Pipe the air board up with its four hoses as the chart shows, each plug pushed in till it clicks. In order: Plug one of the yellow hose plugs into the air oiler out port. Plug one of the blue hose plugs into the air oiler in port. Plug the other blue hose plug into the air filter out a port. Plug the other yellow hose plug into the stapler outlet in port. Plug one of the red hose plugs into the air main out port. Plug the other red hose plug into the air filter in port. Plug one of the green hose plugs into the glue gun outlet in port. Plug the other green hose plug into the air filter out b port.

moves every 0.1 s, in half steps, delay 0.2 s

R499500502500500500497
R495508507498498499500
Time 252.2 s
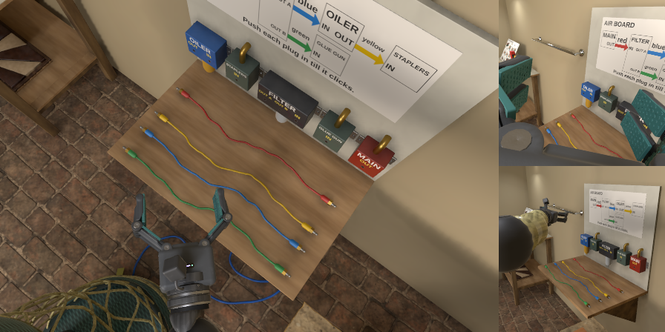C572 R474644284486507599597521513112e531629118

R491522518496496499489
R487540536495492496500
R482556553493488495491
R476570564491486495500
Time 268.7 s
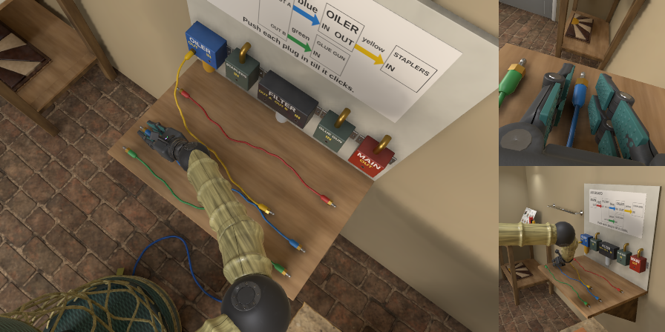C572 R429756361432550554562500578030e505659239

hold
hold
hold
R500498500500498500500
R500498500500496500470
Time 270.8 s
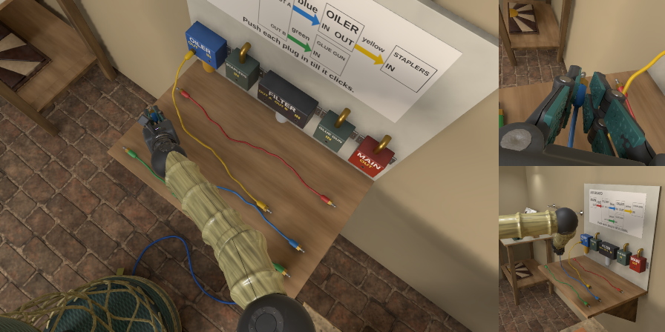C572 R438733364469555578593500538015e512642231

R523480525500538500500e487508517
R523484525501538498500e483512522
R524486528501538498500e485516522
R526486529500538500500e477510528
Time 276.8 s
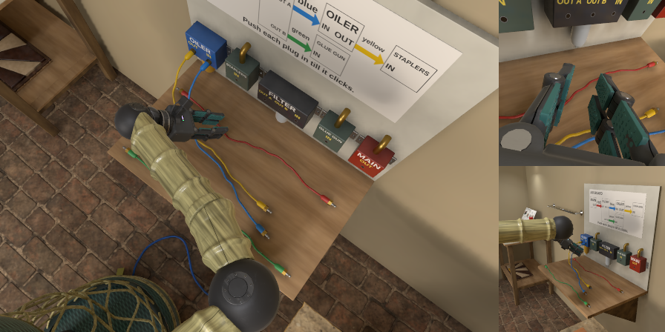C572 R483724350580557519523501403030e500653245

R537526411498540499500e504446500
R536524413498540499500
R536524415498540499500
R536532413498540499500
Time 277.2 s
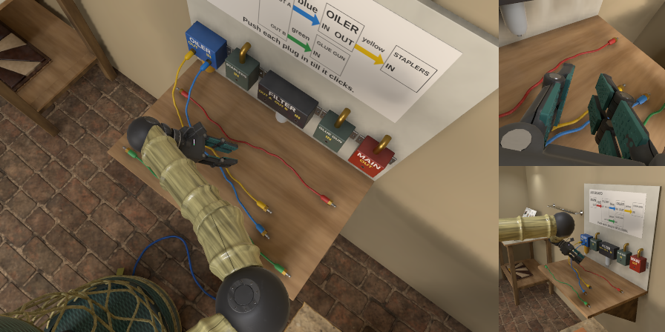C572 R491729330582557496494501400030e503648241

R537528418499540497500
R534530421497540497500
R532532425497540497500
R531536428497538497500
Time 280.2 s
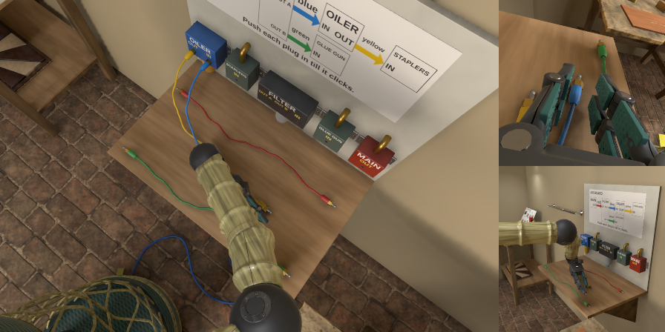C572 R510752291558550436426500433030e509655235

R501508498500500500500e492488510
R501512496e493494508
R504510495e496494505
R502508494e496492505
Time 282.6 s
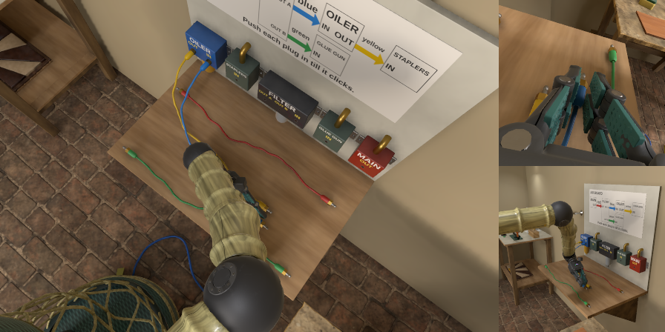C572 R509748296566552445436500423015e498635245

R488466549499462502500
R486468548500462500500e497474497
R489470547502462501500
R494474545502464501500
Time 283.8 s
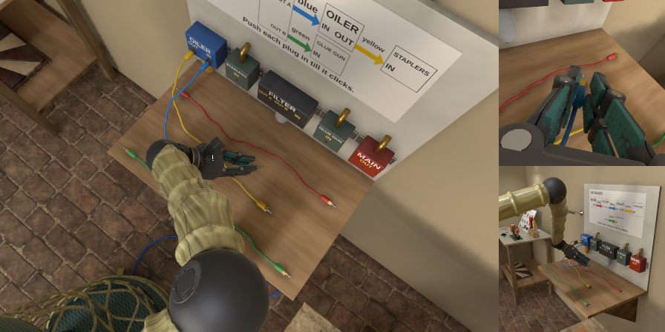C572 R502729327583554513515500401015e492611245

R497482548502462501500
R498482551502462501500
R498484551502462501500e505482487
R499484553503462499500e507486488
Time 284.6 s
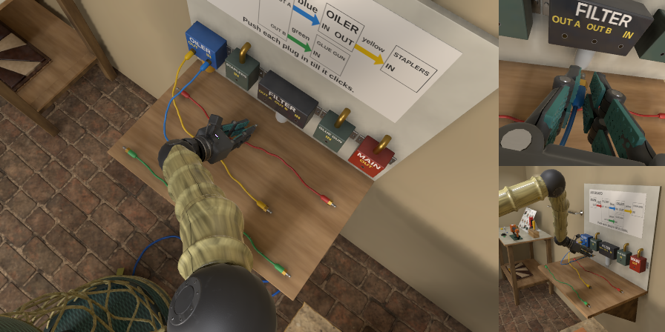C572 R501721349564553556566500425015e494604240

R518506537503486499500
R512506519
hold
hold
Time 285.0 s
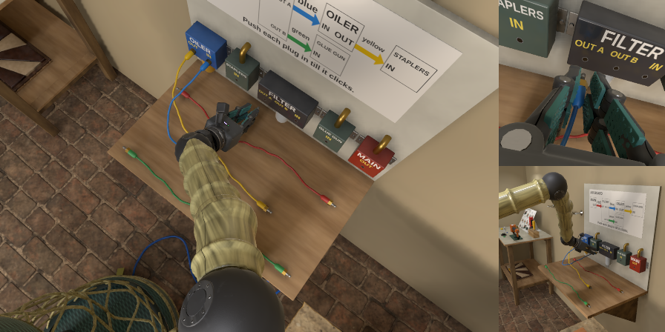C572 R504721360554551567578499437015e496607239

R500498500
hold
R501498503
R506494507500496500500
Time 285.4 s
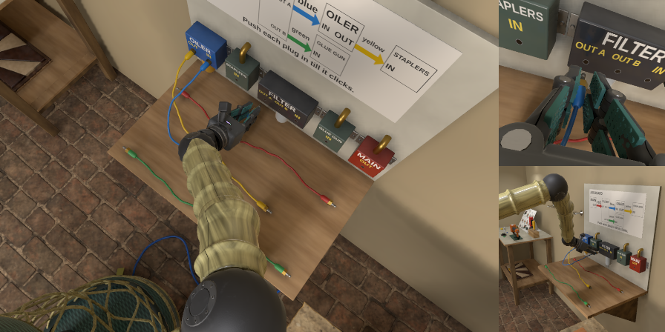C572 R505721361554551567578500438015e497608239

R511492510500494500500
R513494511500494500500
R512496513
R510496514e494500504
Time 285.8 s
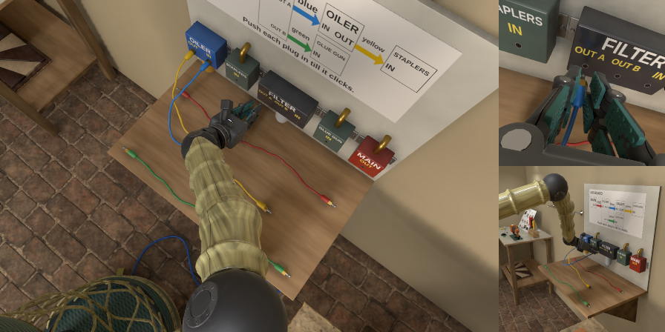C572 R506721362552551568580500439015e497608239

R508498514e493500506
R510498514e496504505
R512498515e498506506
R515500518e498508506
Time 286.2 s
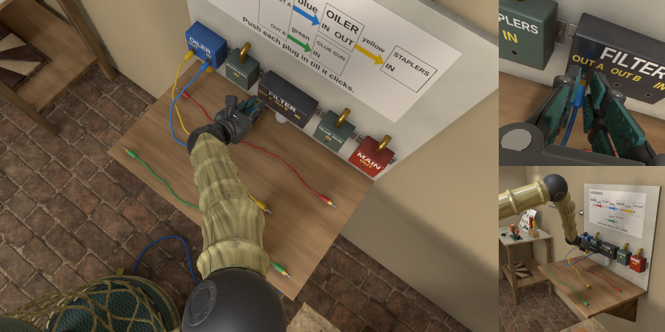C572 R509720365551551569580500441015e497608239

R518500521502500501500e497510508
R520500522
R523498524
hold
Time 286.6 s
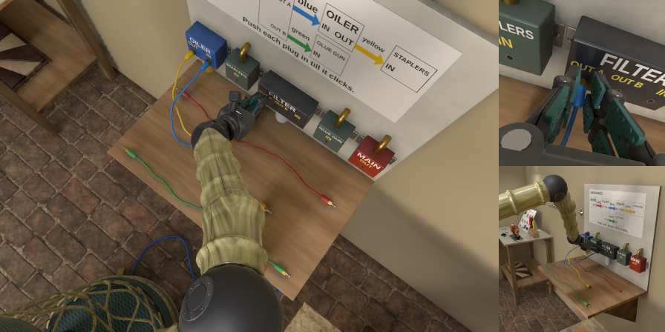C572 R511720367550552569581500441015e496609240

hold
R507500505
R499500497
R498500495
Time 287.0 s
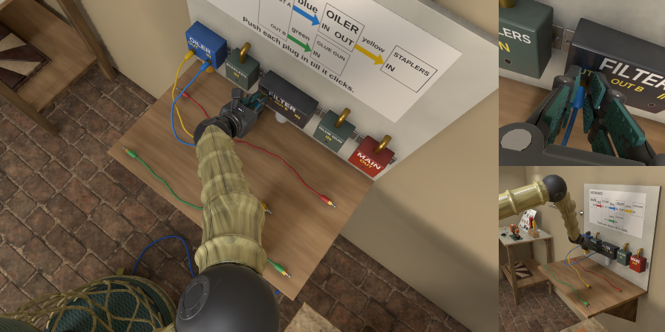C572 R511720368550553568581501441015e496609241

hold
hold
R498498499
hold
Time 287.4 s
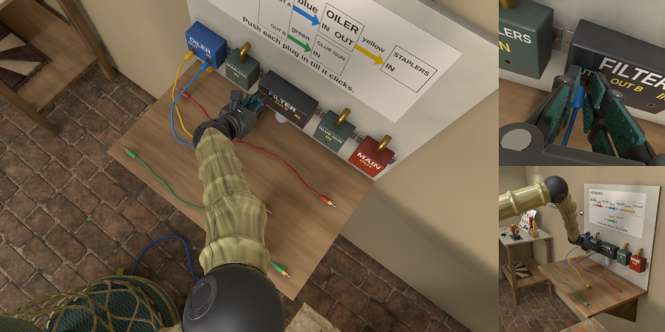C572 R511720368551551570581500441015e497610240

hold
hold
hold
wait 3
R500500500500500500515
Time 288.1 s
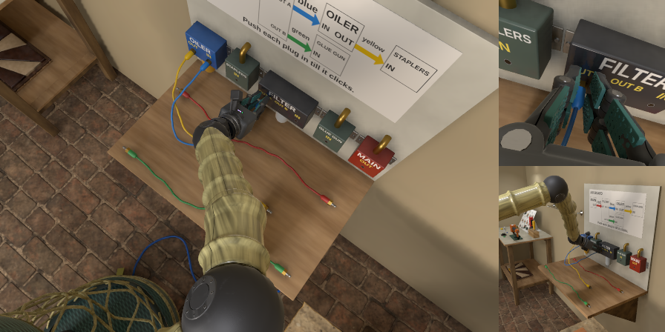C572 R511720368551551569580500441015e496610240

hold
hold
hold
R497496497
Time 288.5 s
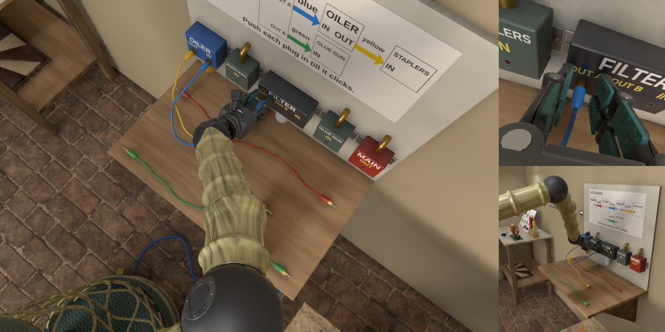C572 R511720368551551569581500441030e496610240

R491488484497504501500
R487482467497510503500
R486480452497520503500
R488482440495528502500
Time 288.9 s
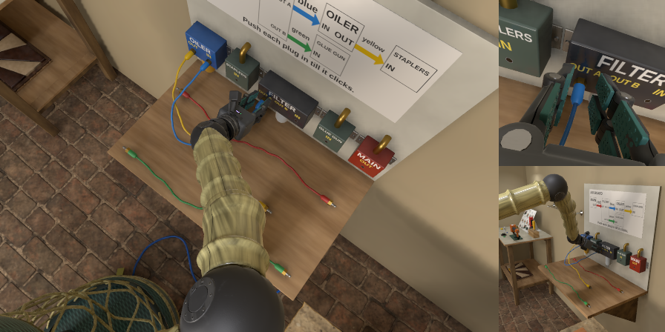C572 R510719366552552568579500439030e496608240

R494488436495534502500
R500496436497538501500e481476506
R505502436497538501500
R508504439497538501500
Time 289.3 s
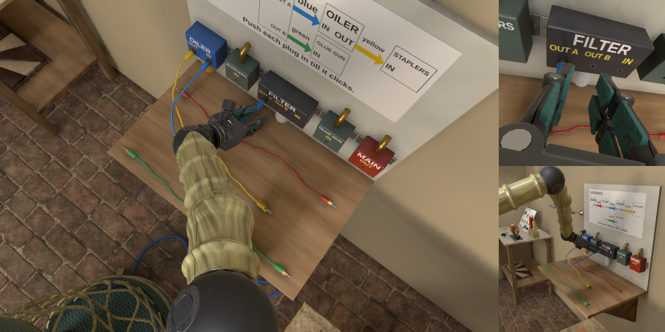C572 R508715353564555554565501424030e494601238

R510508440498540499500
R510512440498540499500
R511514442500540500500
R513514443500538500500
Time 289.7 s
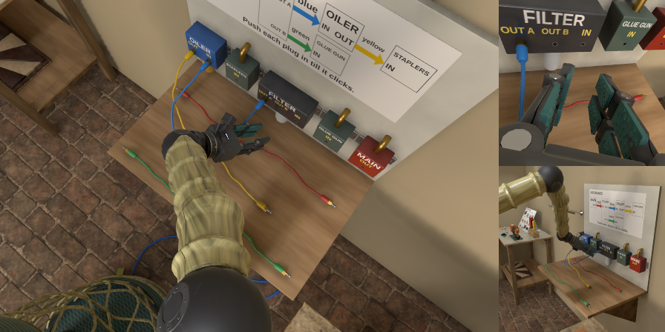C572 R510716339576556534541500409030e492599239

R513516443498538499500
R512518445499540497500e494518515
R508524450499540497500
R505528451499540497500
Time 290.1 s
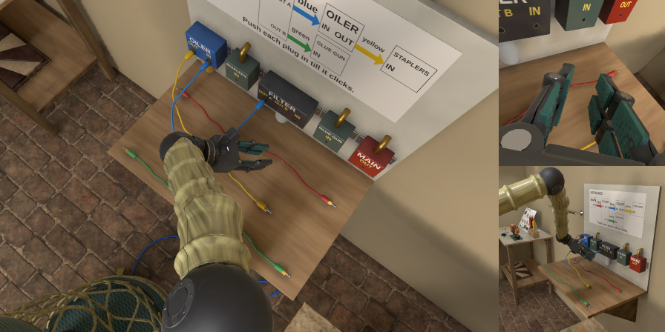C572 R512720327582556512514500401030e493602240

R507532452499540497500
R507536453499538497500
R503544458499538497500
R501548464499538497500
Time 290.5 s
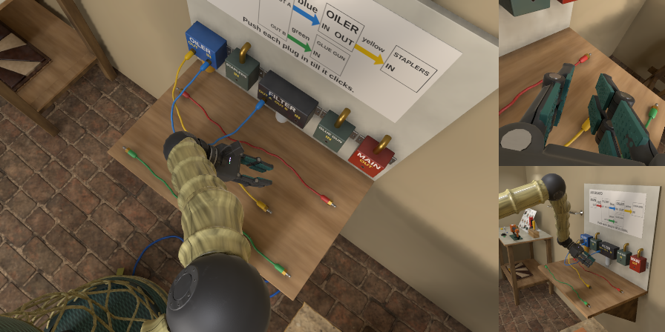C572 R513726316583555487485500401030e493608243

R497554469499538497500
R496560471497538497500
R494564476497534497500
R493562485498530495500
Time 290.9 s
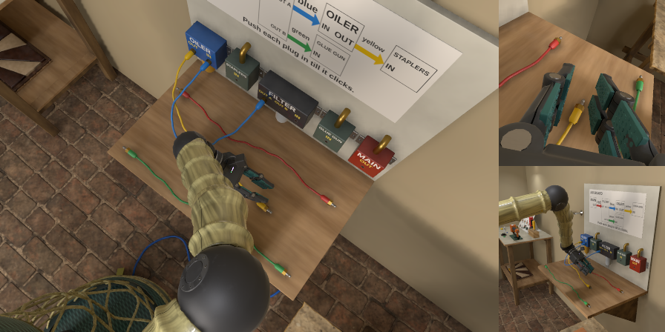C572 R513737308577553464457500410030e493620247

R493550491500522496500
R493536495499514497500
R497518497500508500500
R498504499500502500500
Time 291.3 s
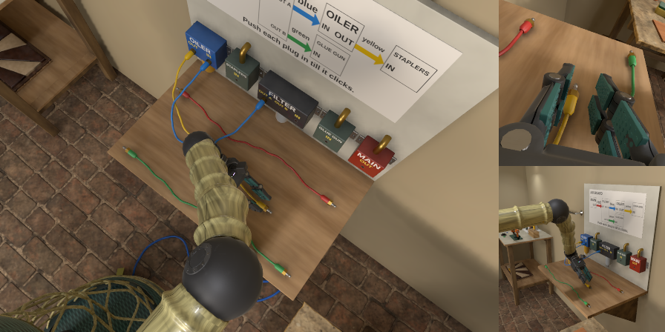C572 R512749305569550448440500420030e492635251

hold
hold
hold
R503504503
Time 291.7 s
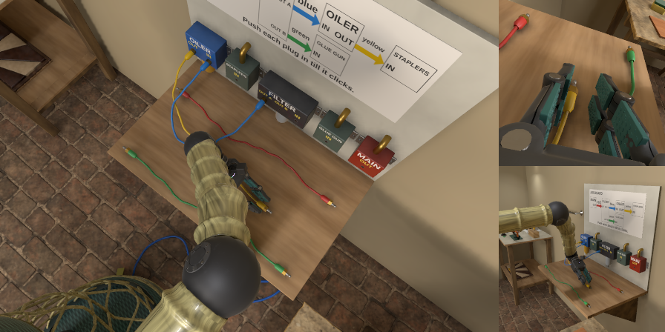C572 R511751305568550447438500421030e492638252

R504506508
R504508508500502500500
R502508507
R502508507
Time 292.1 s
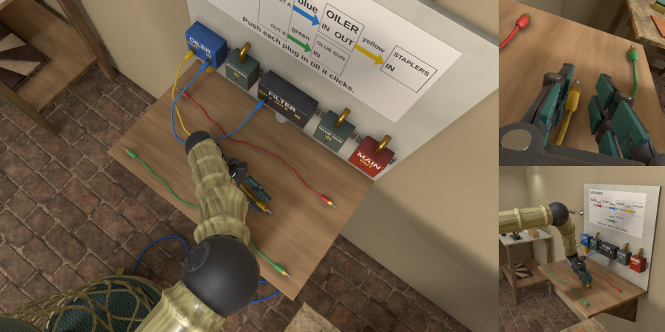C572 R512752306568550446438500421030e491639252

R502506505
R500508504
R497510501
R496510499
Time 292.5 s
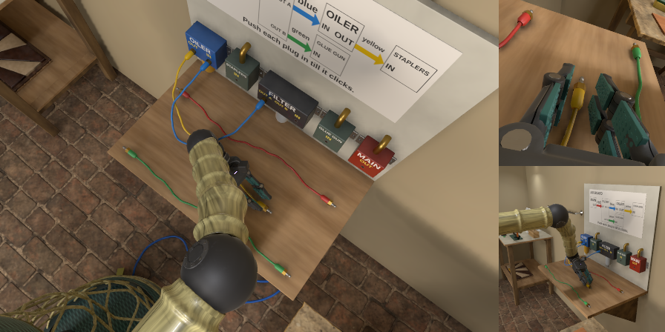C572 R513754307568550446438500422030e490641253

R501510498
R503508497
R503508497
R500500500
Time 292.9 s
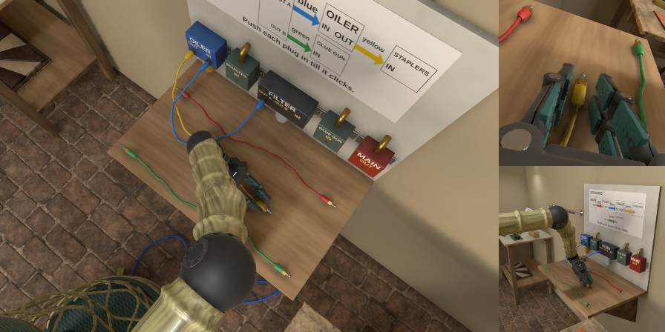C572 R512756307568550446438500422030e490643254

hold
hold
hold
hold
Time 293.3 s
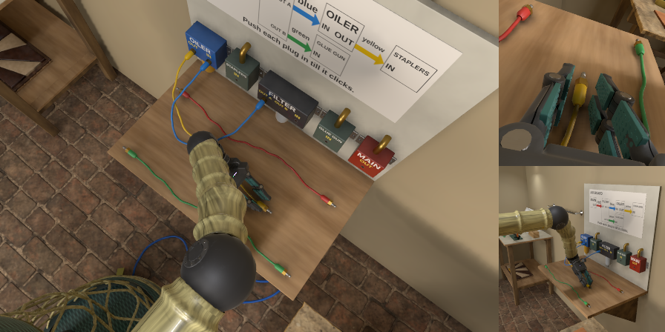C572 R512756307568550446438500422030e490643254

hold
hold
R501498498500502500470
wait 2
R500500500
R500498500
R495484502502494501500
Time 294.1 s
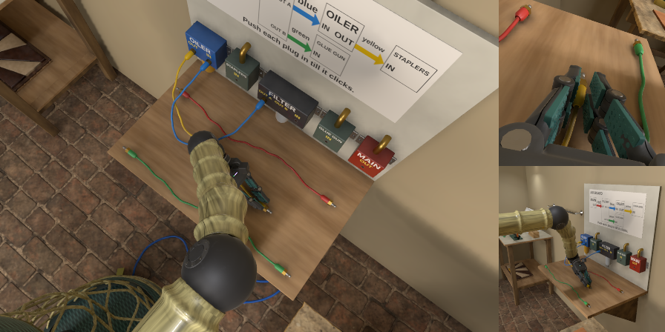C572 R513756307567550445437500422015e490643254

R486466508501488503500
R476446512501480503500
R470432519501474503500
R466426524501468503500
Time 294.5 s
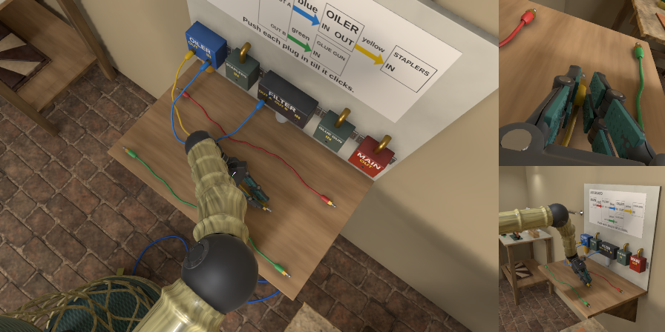C572 R511752308569551449441500419015e491639253

R465428530501464503500
R465434536499464502500
R466440539499464502500
R469450542499462502500
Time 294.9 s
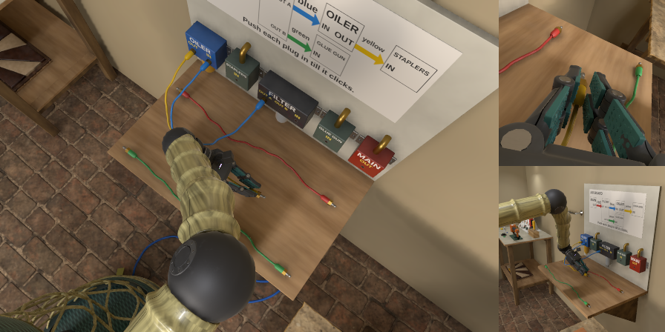C572 R504737313579553468462500408015e489622252

R471454545502462501500
R472462547502464501500
R472468552500464500500
R474474554500462500500
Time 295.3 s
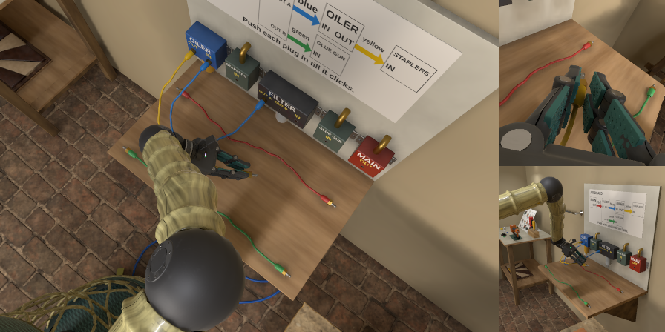C572 R497725323584553491489500401015e485610251

R475478557500462500500
R474482559500462500500
R474488559502462501500
R477492562502462501500
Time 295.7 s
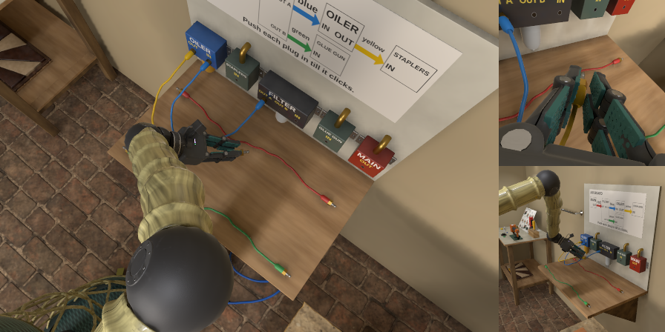C572 R492719334583553514517500401015e482603251

R478494564500462500500e494490500
R479494567500462500500e493494502
R479496567502462501500e500500500
R482500570503462499500e514516497
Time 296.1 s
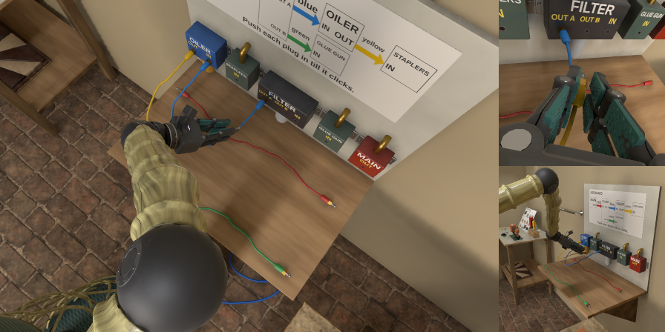C572 R487717348576553537544500410015e480601251

R487502574503460499500e538540490
R496508575504464500500e536548494
R504514574504470500500
R508518558503480497500
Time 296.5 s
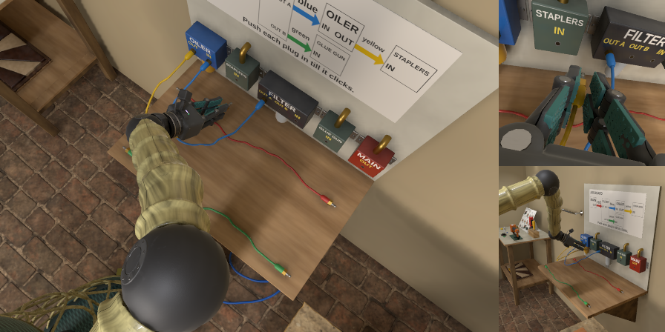C572 R483717364563553557567499426015e482605251

R513516541503490497500
R510512519
R505504504502498501500
hold
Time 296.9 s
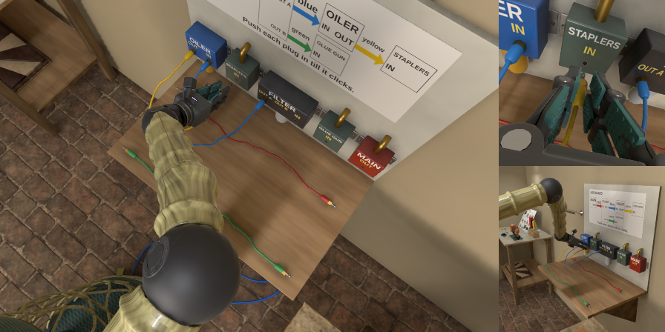C572 R484720377555550567578499437015e484613253

hold
hold
hold
hold
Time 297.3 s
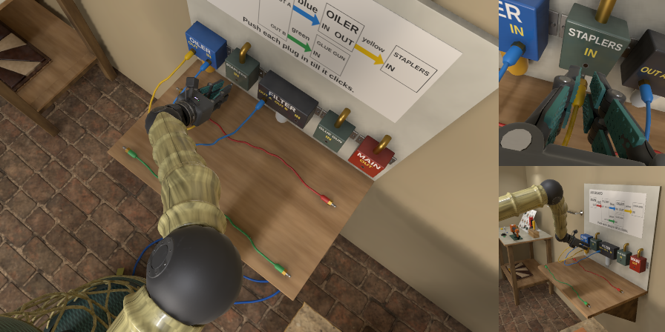C572 R485721377554550568578500438015e485614252

R501502498
hold
hold
hold
R503494503
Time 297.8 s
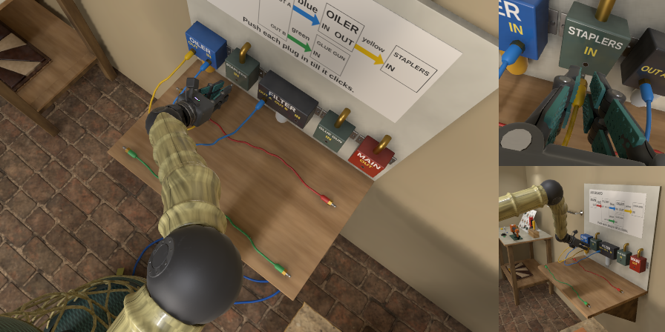C572 R485721377554550568578500438015e485614252

R508492507499502502500
R510494508
R507496509
R507498509
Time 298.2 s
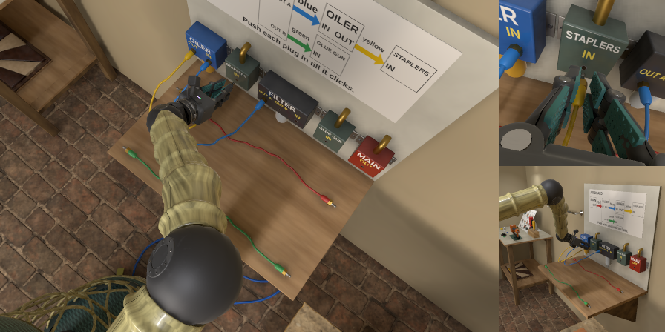C572 R486720378554550567578500437015e485614252

R508498512
R512498515
R512500515
R515498516
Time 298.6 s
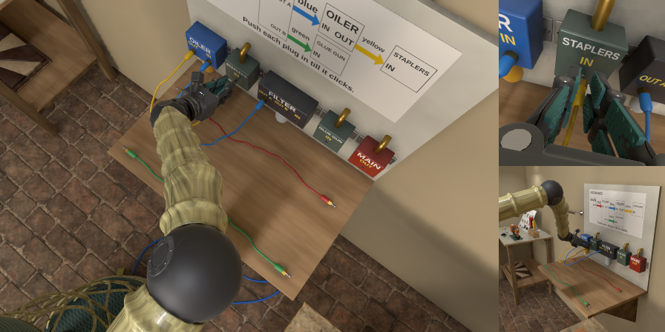C572 R488720381554551567578501437015e485615253

R518498520
R518500520
R521498523
R520498520
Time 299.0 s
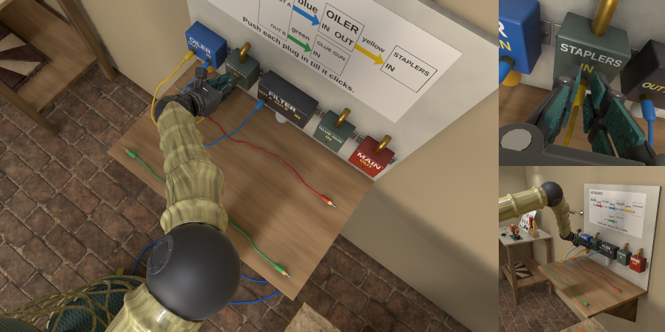C572 R490720383553552567578501437015e484616253

hold
hold
R507496505
R500496496e498494499
hold
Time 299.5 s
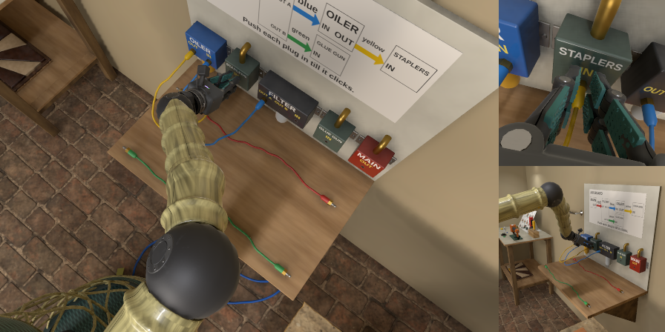C572 R491720384553552567578500437015e484617254

hold
R499496497
hold
R500498496498502499515
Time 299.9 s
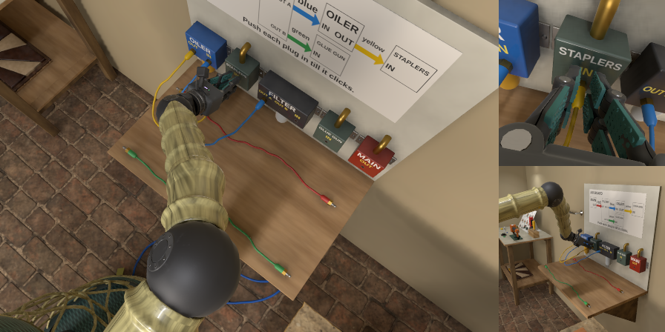C572 R491720384554550568578501437015e484616254

hold
R499496497500500500500
hold
R498498499
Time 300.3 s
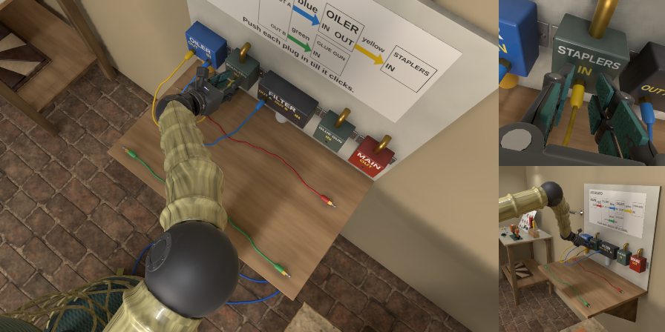C572 R491720383554551567578500437031e484616254

R494490487497504501500
R493478472497508503500
R504474448497516503500
R521476427494526504500
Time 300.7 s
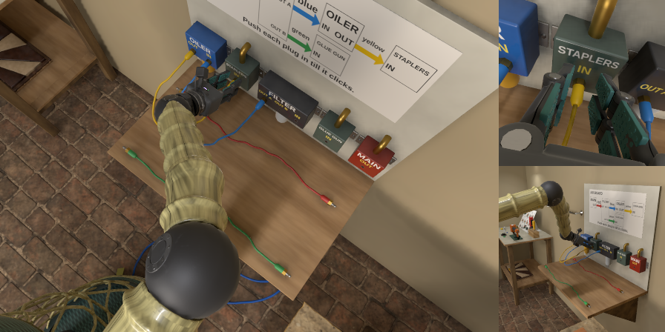C572 R490719382555551566577500436030e484615253

R543486418494534504500e513464475
R559494415497538503500e515476478
R567504418497540501500e519488477
R573510418497540501500e523498479
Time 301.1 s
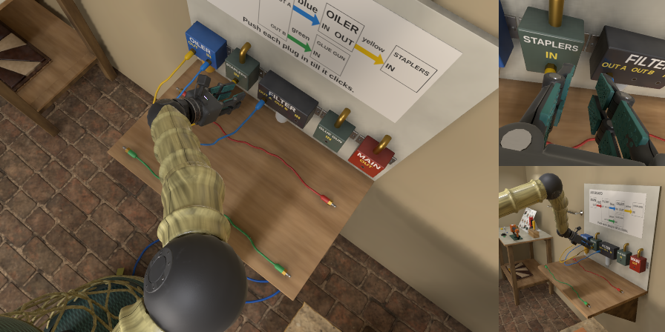C572 R495714368564555554565500424030e486606248

R579514420499540502500e525502479
R582518424500540500500
R584520424498540499500
R583524426498540499500
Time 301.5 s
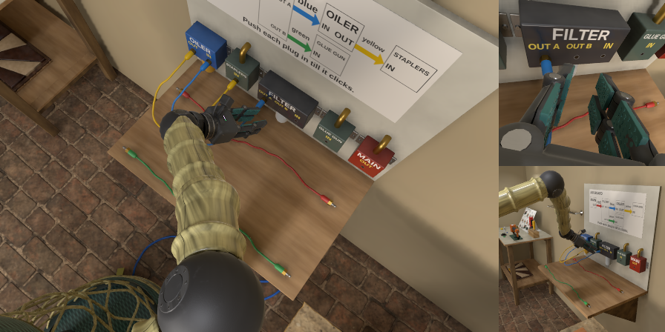C572 R510716350575556534540501409030e491605243

R582526428500540500500
R579528431500540500500
R575532436499540497500
R571538441499540497500
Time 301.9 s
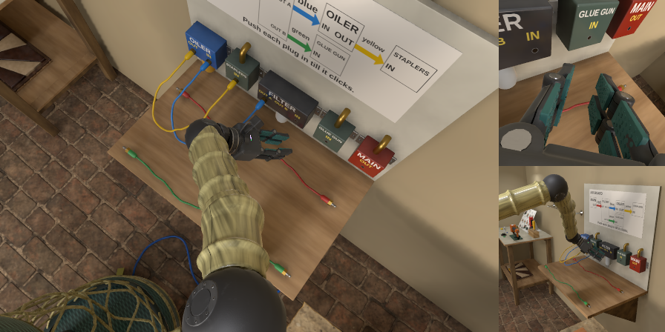C572 R527721334582556511513501401030e498609239

R567544446499540497500
R564548449499540497500
R555554456500538496500
R549560467498536495500
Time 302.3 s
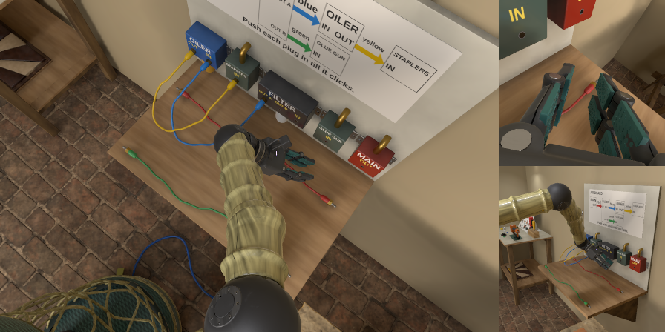C572 R543729321582555486483500402030e503619237

R538566478498534495500
R528566487498532495500
R515556495498524495500
R506540500498516495500
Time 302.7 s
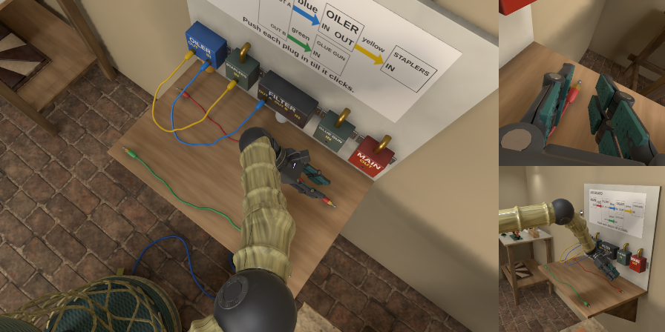C572 R554742312576553463456500410030e503636240

R502522501
R499508502
hold
hold
